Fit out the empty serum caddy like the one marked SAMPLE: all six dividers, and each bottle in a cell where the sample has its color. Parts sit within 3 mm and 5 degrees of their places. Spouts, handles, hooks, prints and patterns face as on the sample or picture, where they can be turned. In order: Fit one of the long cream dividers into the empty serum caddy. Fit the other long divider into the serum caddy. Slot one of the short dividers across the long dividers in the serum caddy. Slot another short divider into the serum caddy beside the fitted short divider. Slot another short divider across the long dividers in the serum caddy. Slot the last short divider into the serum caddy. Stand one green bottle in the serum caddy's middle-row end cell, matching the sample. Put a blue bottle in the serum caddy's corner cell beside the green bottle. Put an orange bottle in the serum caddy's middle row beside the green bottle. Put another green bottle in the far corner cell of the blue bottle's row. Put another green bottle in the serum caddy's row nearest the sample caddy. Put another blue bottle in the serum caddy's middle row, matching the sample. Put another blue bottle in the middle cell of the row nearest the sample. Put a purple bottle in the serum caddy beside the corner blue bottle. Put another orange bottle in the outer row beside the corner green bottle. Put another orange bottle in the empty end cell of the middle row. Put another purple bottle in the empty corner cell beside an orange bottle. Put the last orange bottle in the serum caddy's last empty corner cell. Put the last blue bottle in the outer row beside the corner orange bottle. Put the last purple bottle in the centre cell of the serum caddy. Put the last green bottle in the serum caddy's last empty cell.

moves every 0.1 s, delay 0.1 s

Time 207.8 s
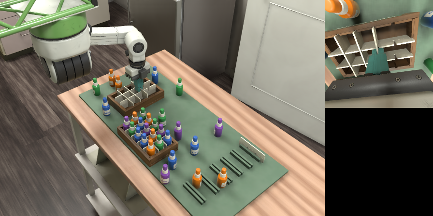C543 R476734535500600500576500565002e397659515

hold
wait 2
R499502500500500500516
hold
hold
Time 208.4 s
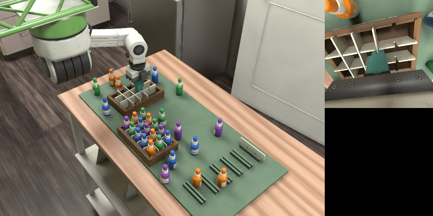C543 R476736535500600500576500565002e397660514

hold
hold
hold
hold
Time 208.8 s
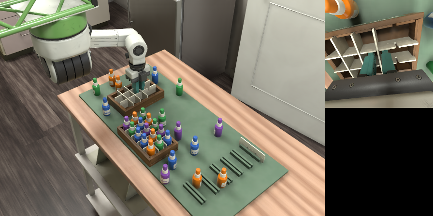C543 R476737535500600500576500565018e397661514

hold
R500490500
R502480499
R508471495
R517468487e510484511
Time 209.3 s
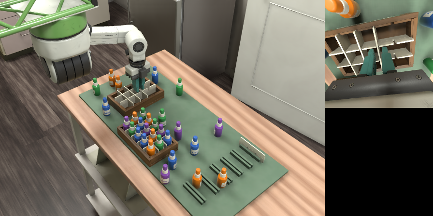C543 R476731535500600500576500566018e397659515

R532472476e524488515
R546480466e540497517
R554490461e551504516
R555496460e556507513
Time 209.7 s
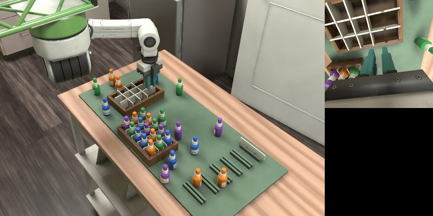C543 R492721524500600500576500565018e407654520

R555499459500501500500e560509509
R555500459e562508505
R555500459e564507501
R555500459e565506496
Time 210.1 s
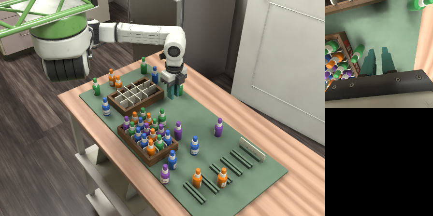C543 R515720507500600500576500565018e432658525

R556500459500501500500e565505491
R555500459e564501487
R555500459
R555500460500501499500
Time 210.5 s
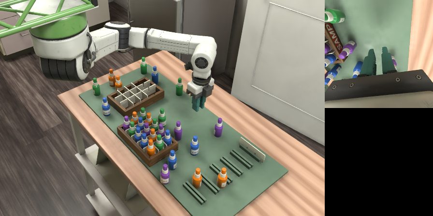C543 R539721489499600500577500564018e460659522

R555499460
R555500460e557496469
R555501459e556494464
R555504460500501499500e553495459
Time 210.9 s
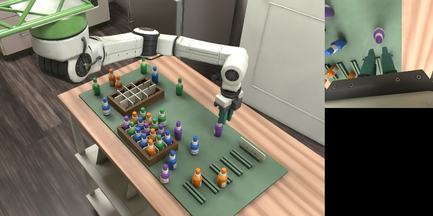C543 R563721472499600500577500564018e486659510

R551513464e546499456
R544521469e537503457
R528524480
R514520491
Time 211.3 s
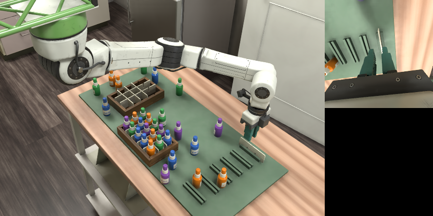C543 R583727457499600500578500563018e507658492

R504511500
R501504501
hold
hold
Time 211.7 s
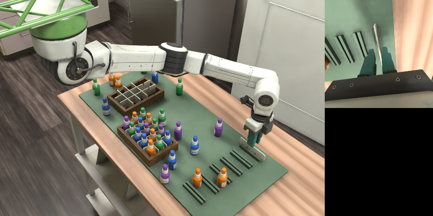C543 R585731456500600500578500563018e509660487

R500507500
R500515500
R500519500
R500517500
